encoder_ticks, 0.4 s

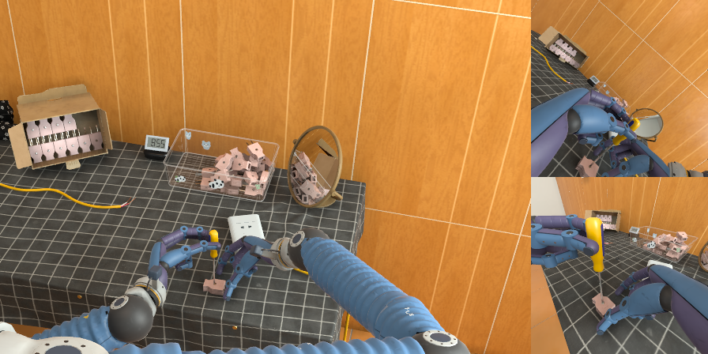R joints 80 66 -95 100 128 -33 -12, 676 -294 627, -31 56 -77, 88 47 -1, 37, tips 15 4 144, 15 78 142, 6 35 80, -9 31 70. L joints 31 2 -59 107 -54 -58 150, 661 -266 746, 67 -75 -1, -74 -67 -3, 13, tips 17 -27 145, 24 -55 142, 7 -54 142, -9 -29 61. Torso joints 217. Camera -521 -616 1936, 76 15 -64, 22 -97 3
2960,2795,973,3186,3503,1677,1911,37,15,4,144,15,78,142,6,35,80,-9,31,70,2397,2073,1375,3261,1437,1387,3753,13,17,-27,145,24,-55,142,7,-54,142,-9,-29,61,217

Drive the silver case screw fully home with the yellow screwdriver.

2960,2795,973,3186,3502,1677,1911,37,15,4,144,15,78,142,7,35,80,-9,31,70,2397,2072,1375,3259,1435,1388,3755,0,18,-57,141,21,-40,136,5,-41,135,-9,-29,61,217
